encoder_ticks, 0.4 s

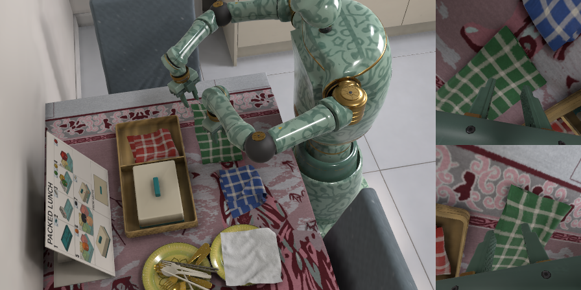R joints 85 26 -79 78 127 -115 -32, 534 -132 91, -22 9 -97, -84 -52 14, 39. L joints 100 23 -102 102 -118 93 -4, 460 64 96, -6 -2 -100, 81 58 -6, 39. Torso joints 250. Base. Camera 675 1277 1629, -10 -61 -79, -98 19 -1
3019,2349,1144,2939,3488,734,1689,39,3187,2315,892,3207,707,3103,2001,39,250,0,0,2048

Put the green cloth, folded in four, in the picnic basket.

3012,2291,1146,2916,3460,698,1577,42,3169,2291,902,3291,620,3127,2283,42,250,0,0,2048
